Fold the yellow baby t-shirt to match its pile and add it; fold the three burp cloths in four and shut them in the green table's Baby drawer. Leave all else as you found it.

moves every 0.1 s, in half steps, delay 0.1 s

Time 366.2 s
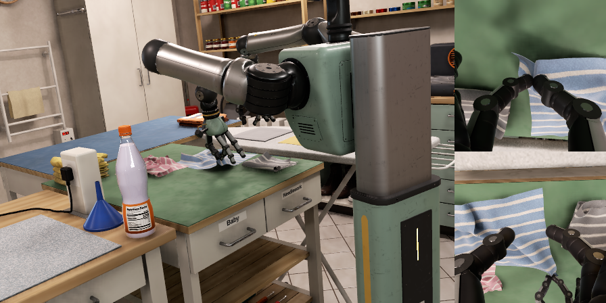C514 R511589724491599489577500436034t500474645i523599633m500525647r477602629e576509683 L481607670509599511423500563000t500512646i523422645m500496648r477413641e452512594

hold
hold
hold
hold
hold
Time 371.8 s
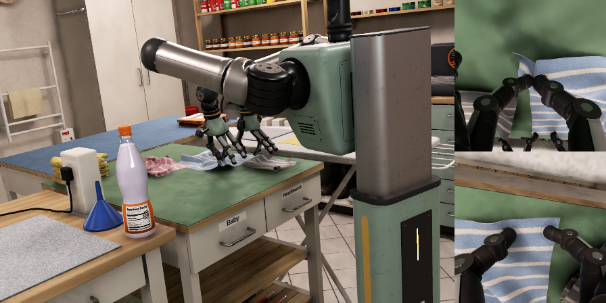C514 R508619718497600496588501452027t500476644i523602630m500520645r477601630e574523685 L481607668509599511423500564000t500512646i523422645m500496648r477413641e452512594

Rt500509498i500494505m500488496r500494505
R505506497499500498500t500508499i500494505m500492498r500494505
Ri500493505r500493505
Rt500505500i500493505m500496500r500493504
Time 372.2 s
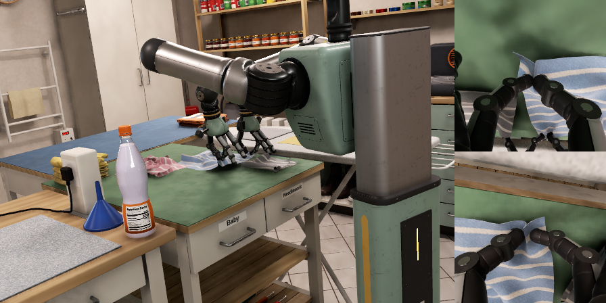C514 R508620719497600496588500452003t500486641i523595636m500506641r477594636e573523685 L481607668509599511423500564000t500512646i523422645m500496648r477413641e452512593

R505506497t500505500m500496500r500493504
R505508497i500495503m500495499r500493504
R506508495499500498500t500505499r500493504
Rt500506499m500494498r500494503
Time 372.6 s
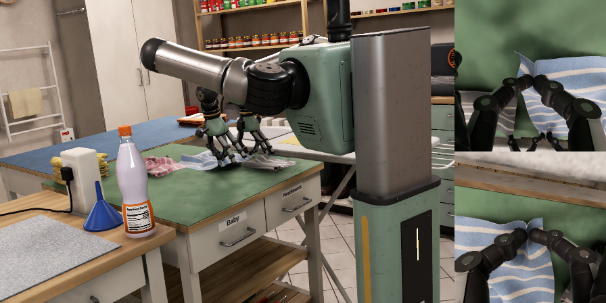C514 R508619719497600496588500452000t500488642i523587641m500506643r477585641e573524684 L481606668509599511423500564000t500512646i523422645m500496648r477413641e451512593

Ri500496502r500494503
Rr500495503
Ri500496502m500493498
Ri500497502
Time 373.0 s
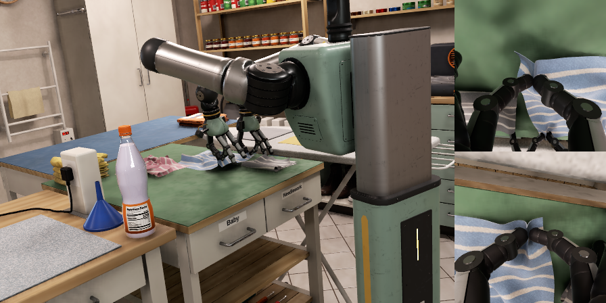C514 R508619719497600496588500452000t500489642i523584643m500506643r477580644e572524684 L481607668509599511423500564000t500512646i523422645m500496648r477413641e452512594

R506508495t500506498i500497501
Rt500507498m500492497r500499500
hold
Ri500497501
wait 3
R506504495
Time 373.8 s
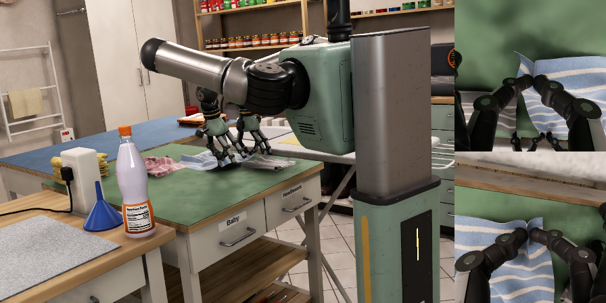C514 R508619719497600495588500452000t500489643i523578645m500506643r477578645e572524684 L481607668509599511423500564000t500512646i523422645m500496648r477413641e452512594

R506498495498502499500
R505490497498504499500t500507498
R505482497m500491496
R503476497498502499500
R503480497498502501500t500507498m500490496
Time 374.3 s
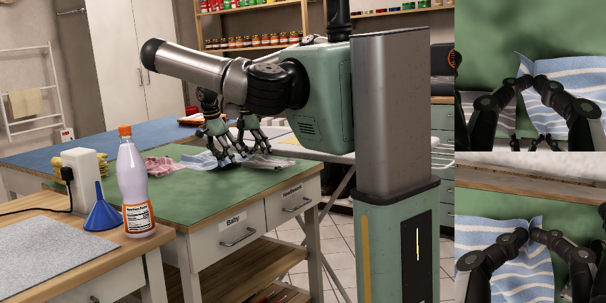C514 R508617719498600495587499450000t500489643i523578645m500506644r477578645e573523684 L481607668509599511423500564000t500512646i523422645m500496648r477413641e452512593

R503486497499502502500t500507497
R502490499500502500500
R502492499t500508497m500489495
hold
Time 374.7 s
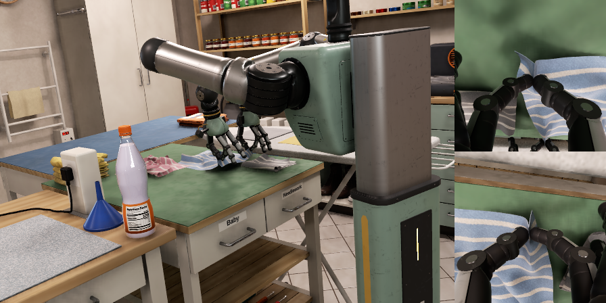C514 R508614718497600494586499449000t500490643i523578645m500507644r477578645e573521684 L481607668509599511423500564000t500512646i523422645m500496648r477413641e451512593

hold
hold
hold
hold
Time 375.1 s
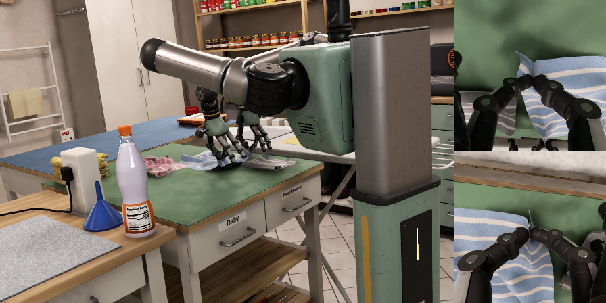C514 R508614718497600494586499449000t500490644i523578645m500507644r477578645e573521684 L481607668509599511423500564000t500512646i523422645m500496648r477413641e452512593

hold
hold
hold
hold
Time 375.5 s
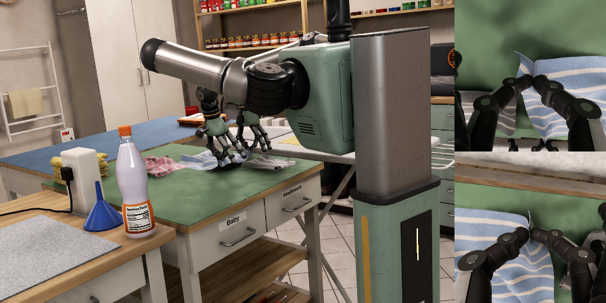C514 R508614718497600494586499449000t500490644i523578645m500507644r477578645e573521684 L481607668509599511423500564000t500512646i523422645m500496648r477413641e451512593

hold
hold
hold
hold
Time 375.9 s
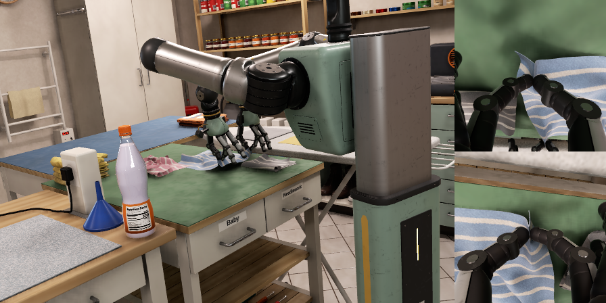C514 R508614718497600494586499449000t500490644i523578645m500507644r477578645e573521684 L481607668509599511423500564000t500512646i523422645m500496648r477413641e451512593

hold
hold
hold
hold
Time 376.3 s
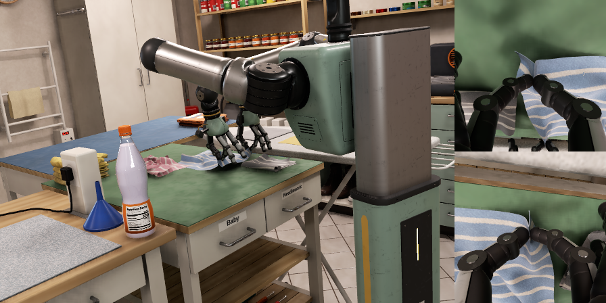C514 R508614718497600494586499449000t500490644i523578645m500507644r477578645e573521684 L481607668509599511423500564000t500512646i523422645m500496648r477413641e451512593

hold
hold
hold
hold
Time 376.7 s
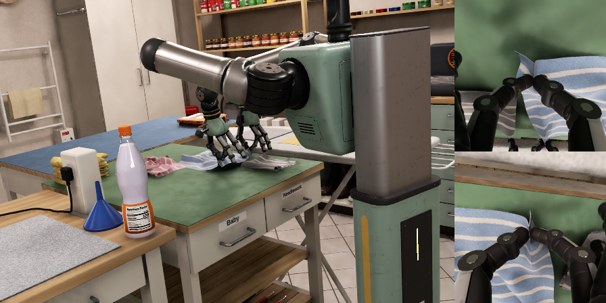C514 R508614718497600494586499449000t500490644i523578645m500507644r477578645e573521684 L481607668509599511423500564000t500512646i523422645m500496648r477413641e451512593

hold
hold
hold
hold
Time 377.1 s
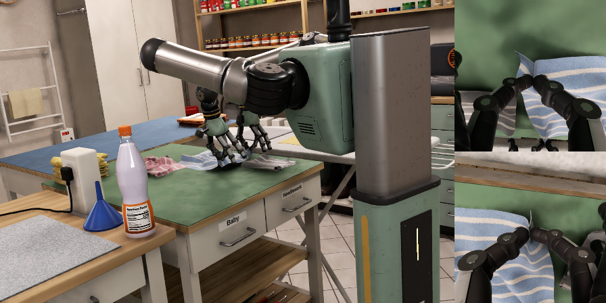C514 R508614718497600494586499449000t500490644i523578645m500507645r477578645e573521684 L481607668509599511423500564000t500512646i523422645m500496648r477413641e451512593

hold
hold
hold
hold
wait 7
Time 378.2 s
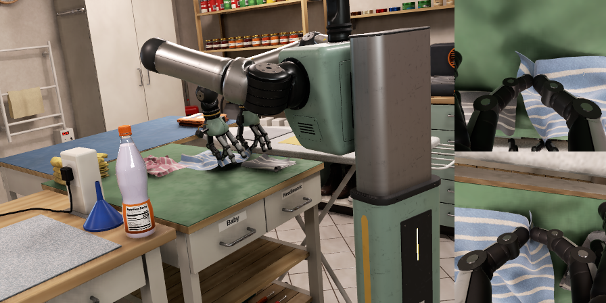C514 R508614718497600494586499449000t500490644i523578645m500507645r477578645e573521684 L481607668509599511423500564000t500512646i523422645m500496648r477413641e451512593

hold
hold
R501482496499502502500 L496484501
R500462494499504502500 L490468505500502500500
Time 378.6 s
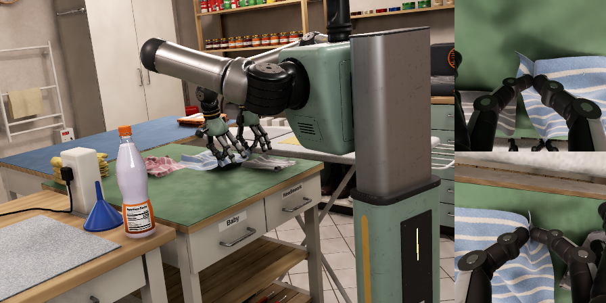C514 R508613718497600493586499449000t500490644i523578645m500507645r477578645e573520684 L481606668509599511423500564000t500512646i523422645m500496648r477413641e452511593

R500442492499506502500 L485450508500504500500
R501430490498506501500 L483440510500504500500
R500424492498506501500 L481434509499504502500
R498424491498508501500 L483434508499506502500
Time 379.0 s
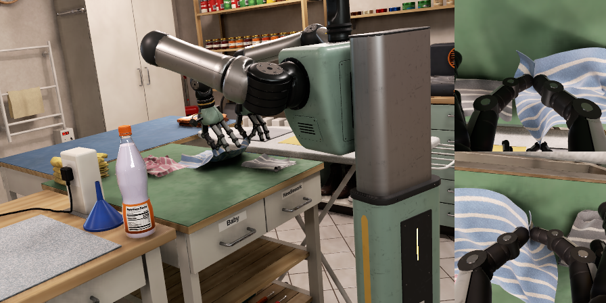C514 R507601717496600493584500445000t500490644i523578645m500507645r477578645e575515683 L477595670509599511425500566000t500512646i523422645m500496648r477413641e453507592

R500426492498508501500e495460480 L488432507
R502428492499506504500e499456481 L491432504500504500500
R506426493501508504500 L496430499501506502500e523458494
R510422493501510504500 L499426496503506505500e528444489
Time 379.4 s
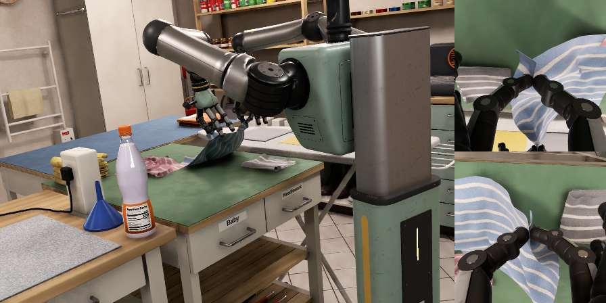C514 R507585716493599492581501441000t500490644i523578645m500507644r477578645e576505680 L474581671509599510427500569000t500512646i523422645m500496648r477413641e455500591

R513418491502510507500e526450489 L502420494503506505500e529444487
R514414489504508509500 L502418494503504505500e529452487
R516414488504508509500 L502416494505504506500e535448485
R518416489504510509500e536452483 L501416496504506507500e538446484
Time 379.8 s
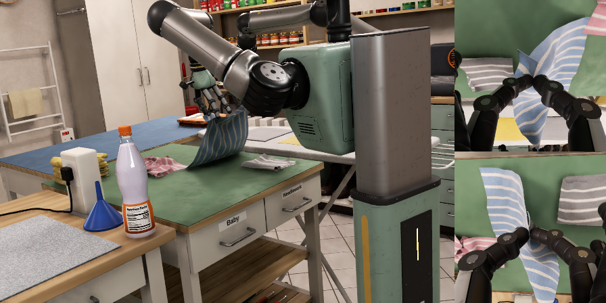C514 R509566715487599495576507435000t500490644i523578645m500507644r477578645e583494678 L474563670506599513430495572000t500512646i523422645m500496648r477413641e461488587

R521420485504510507500 L501418496504506507500e535456487
R522426481504510507500 L502426494505506506500e530466490
R522438481504510509500 L502438494505504506500e531466486
R524448482504510509500e545474494 L502448492505504506500e531466486
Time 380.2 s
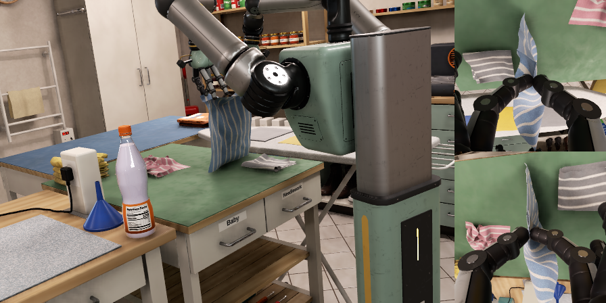C514 R513548711479598500569515429000t500490644i523578645m500507644r477578645e596482676 L474545670502599517434489574000t500512646i523422645m500496648r477413641e470475581

R525460478503510505500e539472488 L507460492503506505500e522476488
R527472472499508502500e532478491 L508472486501508502500e511486491
R531478465498508499500 L512478479502508501500e504490485
R536478461499510498500e539482488 L518480474501506498500
